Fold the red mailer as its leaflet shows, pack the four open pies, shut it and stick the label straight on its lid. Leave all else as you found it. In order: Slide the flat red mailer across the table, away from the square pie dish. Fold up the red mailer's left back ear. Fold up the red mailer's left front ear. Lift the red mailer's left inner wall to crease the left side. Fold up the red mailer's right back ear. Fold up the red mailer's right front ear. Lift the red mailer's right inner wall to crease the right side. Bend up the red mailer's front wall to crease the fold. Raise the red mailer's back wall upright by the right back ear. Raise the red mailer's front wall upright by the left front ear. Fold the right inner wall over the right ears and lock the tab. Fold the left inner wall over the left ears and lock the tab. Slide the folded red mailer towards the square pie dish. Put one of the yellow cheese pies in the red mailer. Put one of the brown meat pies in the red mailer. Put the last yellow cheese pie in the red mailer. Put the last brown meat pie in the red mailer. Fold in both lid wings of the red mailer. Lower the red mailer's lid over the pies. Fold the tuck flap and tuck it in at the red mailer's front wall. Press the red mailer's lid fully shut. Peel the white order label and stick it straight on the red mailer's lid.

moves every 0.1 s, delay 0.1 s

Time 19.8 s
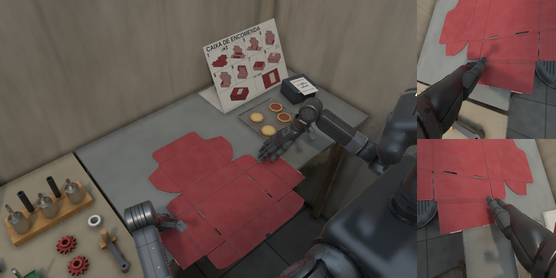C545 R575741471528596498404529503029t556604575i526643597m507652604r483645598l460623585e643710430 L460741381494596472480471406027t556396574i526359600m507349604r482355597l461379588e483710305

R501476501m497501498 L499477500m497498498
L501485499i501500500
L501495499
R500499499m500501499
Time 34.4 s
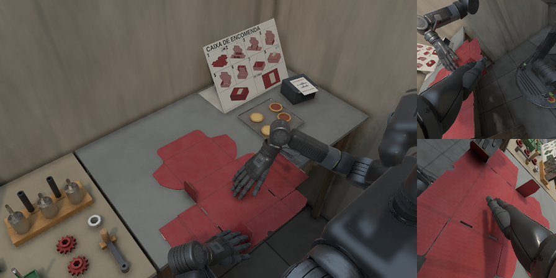C545 R546746440517598512417521448030t556604575i527644596m505653602r483645597l460623585e625716426 L510745364504600504425505434029t556396574i526359600m504346601r482355597l460377585e506720278

L513528511m500499500
L507522506
L503510503m500500501
L499490500m500502503e499501502
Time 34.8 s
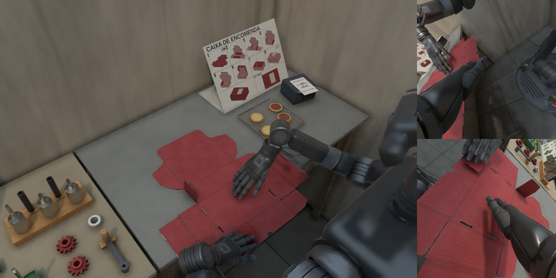C545 R546746440517598512417521448030t556604575i527644596m504653602r483645597l460623585e625716426 L514753367504600504425506434030t556396574i526359600m504343598r482355597l460377585e509722279

L497474499m500503503e493498504
L493461496m501503503e486495505
L489456493e481491504
Rm501488512 L482455488i500501500e477488501
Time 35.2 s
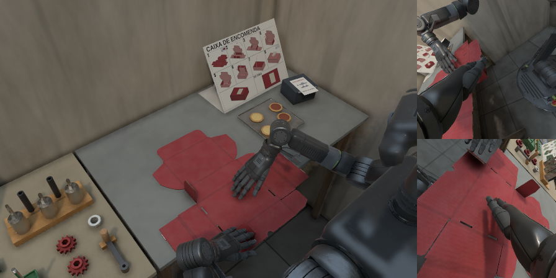C545 R546746440517598512417521448030t556604575i527644596m505653602r483645597l460623585e625716426 L511740365504600504425506434028t556396574i526359600m505347602r482355597l460377585e505720280

L479458485m499500500e477486498
L484473489m499500500
L493488495i501495494
hold
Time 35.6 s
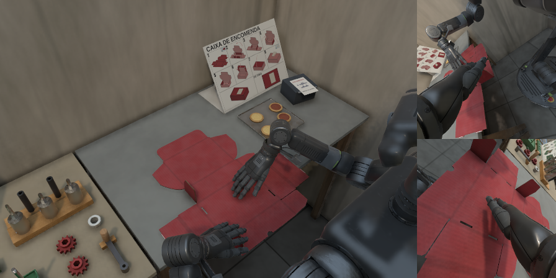C545 R546746440517598512417521448030t556604575i527644596m505653602r483645597l460623585e625716426 L505729360504600504425506434027t556396574i526362603m504347602r482355597l460377585e499717279

hold
hold
hold
L499500502
